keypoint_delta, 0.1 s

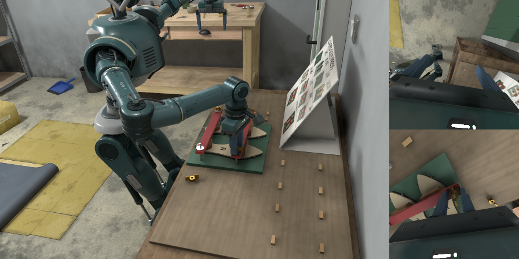R 85 635 893, 0 100 0, -53 -1 -85, 30. L 47 443 1615, 0 100 1, 96 1 -27, 110. Base. Camera 730, -4 53 85, 100 8 0

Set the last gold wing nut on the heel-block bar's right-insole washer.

R500485499500500500500500500 L500500500 B500500500
